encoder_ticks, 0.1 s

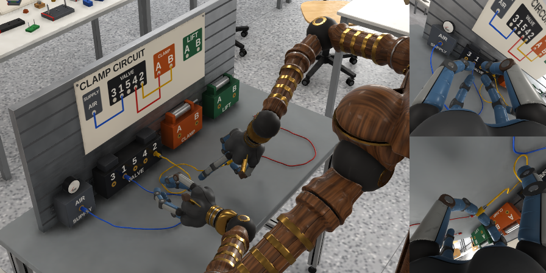R joints 22 82 -112 121 43 -90 120, 601 -1 91, 51 -10 -85, 83 -20 52, 8, tips 0 -13 162, 116 0 176, 0 14 161, -116 0 177. L joints 78 66 -138 127 -55 -68 -82, 642 273 148, 100 -1 -5, 4 -17 98, 30, tips 0 25 179, 24 0 179, 0 -25 179, -25 0 179. Torso joints 400. Base. Camera -217 1160 1286, 50 -62 -61, -78 -63 0
2294,2983,771,3421,2536,1028,3417,8,0,-13,162,116,0,176,0,14,161,-116,0,177,2939,2794,475,3493,1420,1278,1110,30,0,25,179,24,0,179,0,-25,179,-25,0,179,400,0,0,2048

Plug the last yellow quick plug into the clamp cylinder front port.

2334,3025,710,3475,2421,1115,3345,0,0,-10,160,116,0,176,0,8,157,-116,0,177,2939,2795,475,3494,1422,1278,1109,30,0,25,179,25,0,179,0,-25,179,-25,0,179,399,0,0,2048
